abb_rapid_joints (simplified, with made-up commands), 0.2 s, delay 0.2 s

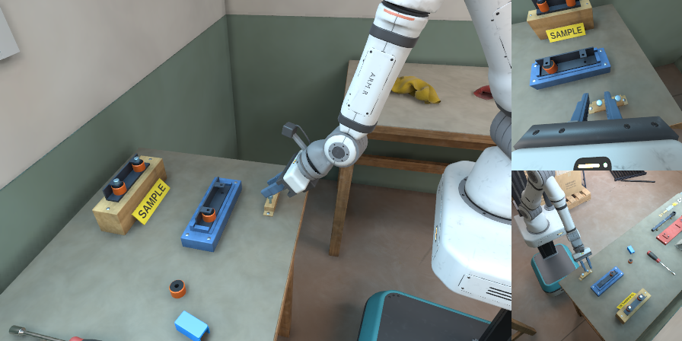R joints -24 28 138 -149 33 -10, 538 141 71, 71 0 -70, 0 -100 0, 28. Torso joints 514. Camera 289 716 599, 35 -71 -61, -91 -42 -4
MoveAbsJ [-23.7,28.5,137.7,-148.7,32.9,-9.9], v10, fine, tool0;
g_MoveTo 27.7;
Set_torso [514.4];

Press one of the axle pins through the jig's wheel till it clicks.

MoveAbsJ [-23.3,31.4,137.6,-151.1,35.5,-7.5], v60, fine, tool0;
